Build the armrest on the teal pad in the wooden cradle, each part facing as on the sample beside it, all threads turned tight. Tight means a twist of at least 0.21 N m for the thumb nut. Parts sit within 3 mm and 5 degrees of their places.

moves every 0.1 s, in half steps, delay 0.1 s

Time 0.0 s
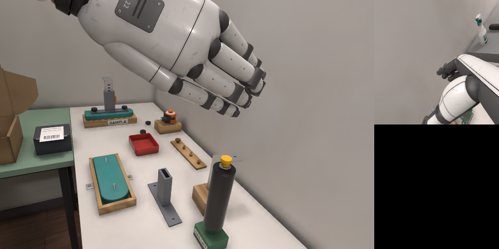C524 R509510342542542580583516447136t521485675i530648677m506649678r482650673l460647646e399484219

hold
B501503500
B502512500
B504524500
B507536500
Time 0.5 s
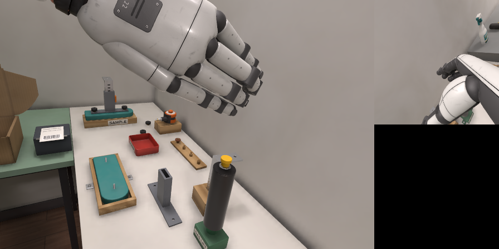C524 R506509346542542580584517448136t521485675i530648677m506649678r482650673l460647646e396485223

R498500504 B509546500
B510554500
B511559500
B511563501
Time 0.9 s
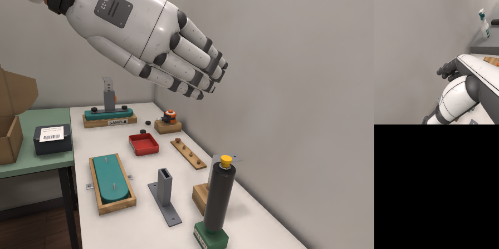C524 R493510365542542580584516447136t521485675i530648677m506649678r482650673l460647646e383484242

B511563501
B511562500
B511557500
B510551500
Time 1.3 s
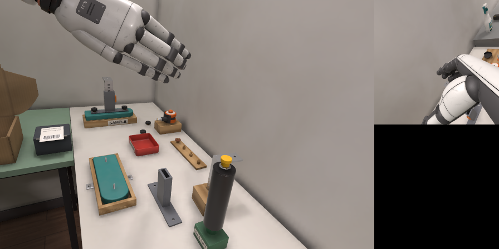C524 R477510388542542580583516447136t521484675i530648677m506649678r482650673l460647646e368484264

B508543500
B506532500
B504521500
hold
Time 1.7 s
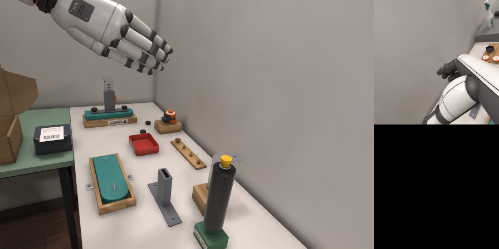C524 R469510401543542580583516447136t521484675i530648677m506649678r482650673l460647646e359484277

hold
hold
hold
hold
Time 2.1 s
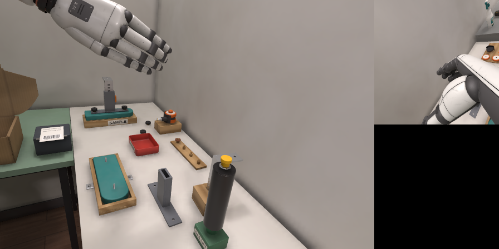C524 R469510400542542580583516447136t521484675i530648677m506649678r482650673l460647646e359484277

hold
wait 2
Ri499500500m500493500r500499500
Ri496500500m500459494r500474501l501492504
Ri493500500m501424465r501432485l504456509
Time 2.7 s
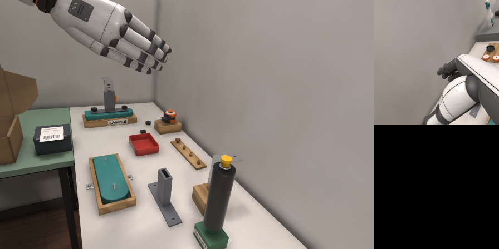C524 R469510401542542580584516447136t521485675i529649677m506645678r482649673l460647646e359484277

Ri493500499m503427439r503412443l509416484
Rm504457437r503438428l509418444
Rm503487461r502475444l507455432
Rm500497486r501497477l502491458
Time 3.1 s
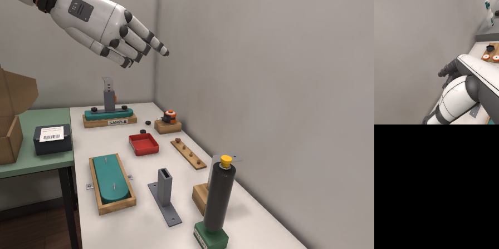C524 R469510401542542580583516447098t521484675i522644678m509564614r485557611l470555615e359484277

Rm500499496r501499496l499504487
Rt500502501i499500500r501501493l500502495
R504510499490498499500t500507501i500494500r500501494l500501496
R507524500478494495500t500511501i500490500
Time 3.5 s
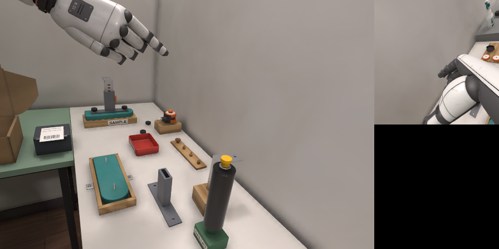C524 R469510401542543580584516447096t522485675i521643678m509562606r486557597l469556586e359484277

R510542501464490492500t500514501i500489500
R513552501454486492500i500490500
R516558502450484492500i500489500
R516560502448484493500t500503498i500489500
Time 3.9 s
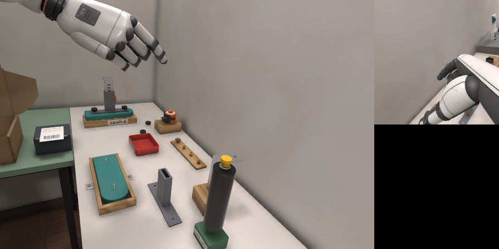C524 R471520401539562568588496453073t522501678i521629678m509562606r486557594l470556585e362482283

R516560502448484493500t500508500i500490500
R516560502448484493500t500511500i500489500
R514562500449484495500t500511500i500489500
R513560501450484497500t500510500i500489500
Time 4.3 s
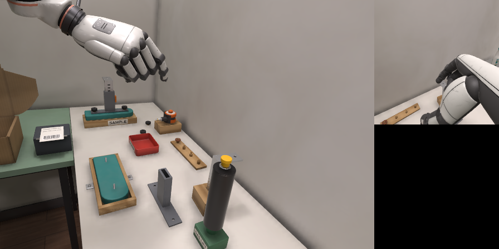C524 R474535400535583543592476470058t522509677i522615678m509562606r486557594l470556585e367480291

R514560500450482497500t500510500i500488500
R514560500450482497500t500510500i500489500
R516562499450482500500t500510500i500494500
R516564499449482502500t500510500i500496500
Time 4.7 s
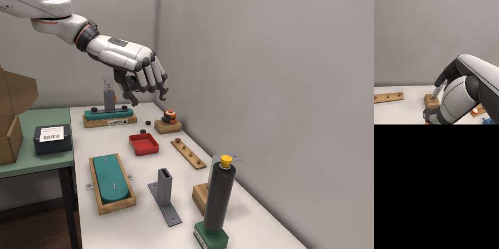C524 R477549398534593513594467494039t522521677i522601678m509562605r486557594l470556585e374478302

R515564497451482501500t500511500
R514566496449482502500t500502499i500495499
R514564496450482504500t500509498i501488497m500500497r500501497l501500497
R516568495451482506500t499503500i499500500m500499500r500501500l501500500
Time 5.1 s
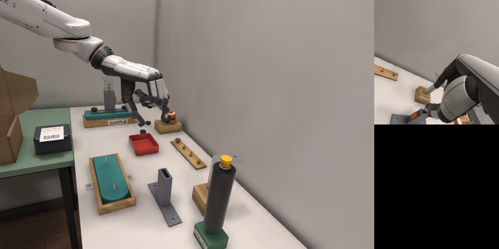C524 R481564396532593480594472519028t522530676i522597678m509562605r486557594l470556585e382479314

R516570492451482506500t500506500i500497500m500500499r500500499l500500499
R518574488449482507500t500498501i499507501m500500502r500500502l500500501
R521578481451484508500t500499500
R524582475453486509500r500500501
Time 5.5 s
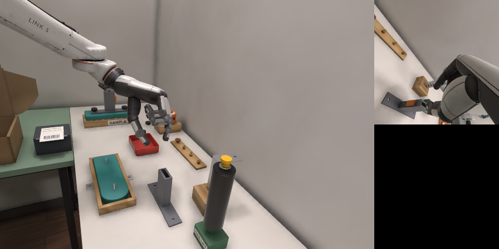C524 R485579393532581450591488540023t521535676i522596678m509562605r486557593l470556584e390483329

R519564474468490506500
R514538474487494502500
R507516481
hold
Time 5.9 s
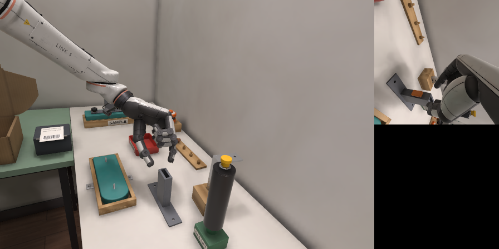C524 R489591387533570437589500546025t521534676i522599678m509562606r486557594l470556584e395485335

hold
hold
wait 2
R499498496
hold
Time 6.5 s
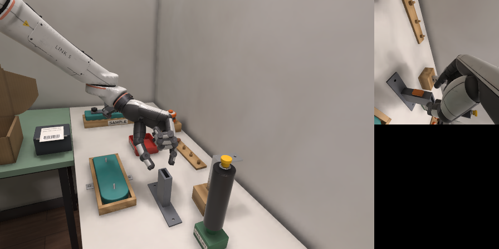C524 R489591387533571437588500547025t521534676i522599678m509562606r486557594l470556584e394485334

hold
hold
R504510488t500505500i500496500
R509524477501500502500
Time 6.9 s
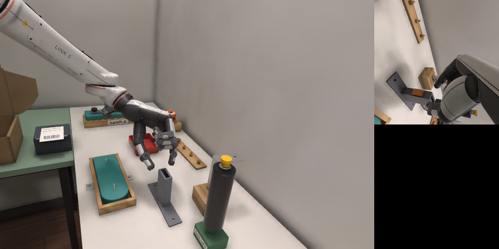C524 R489592386533571437588500547024t521535676i522598678m509562606r486557594l470556584e395485334

R510530472
R511526473t500504500i500496500
R508518480500498500500
R507512486t500503500i500496500
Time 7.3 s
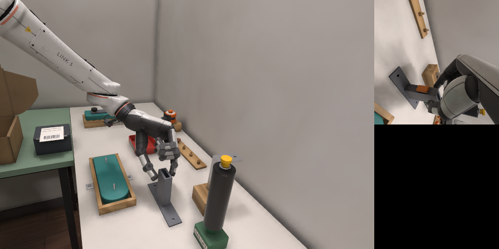C524 R492598381533571438588501547016t522540676i522593678m509562605r486557594l470556584e396486334

R502508489t500503500i500496500
R500504493t500503500i500496500
R501500497t500503500i500496500
Rt500503500i500495500
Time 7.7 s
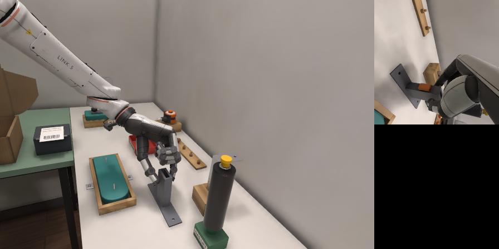C524 R492599380533571438588500547010t522544676i522589678m509562605r486557594l470556584e397486334

Rt500503500i500495500
Rt499504500i499500500
Rt500510498i501490497m500500498r500500498l500500499
Rt502521493i504479492m500499495r500500496l501500496
Rt503529489i505469488r500500496
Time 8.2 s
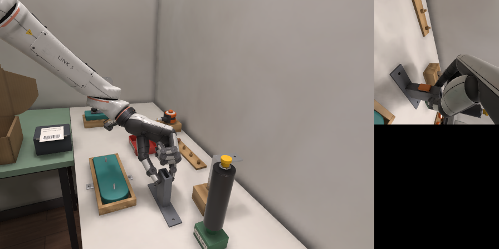C524 R492599380533571438588500547006t521547677i522587678m509562604r486557592l470556583e397486334

Rm500500495r500500496l501501496
R499496498t503529489i505470488m500500495r500500496l501501496
R499490498r500500496
R499482498m500500496r500501496l500501497
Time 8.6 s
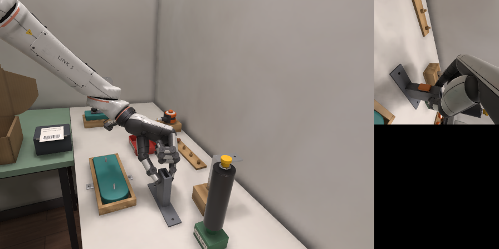C524 R492598380533571438588500547005t522547676i522586678m509562597r486557587l470557578e397486334

R499464498m500500496r500501496l500501497
R498448497500504500500
R485436488500522500500m500500496r499501496l500501497
R470438479498542501500m500501496
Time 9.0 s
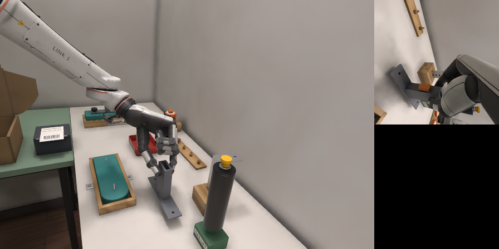C524 R491589379529571436591500541005t522547676i522586678m509562593r486558583l470558575e394484330

R458452472498554501500
R453470469498560501500m500501497r500502498l500501499
R452482467497560502500
R452486467497560502500
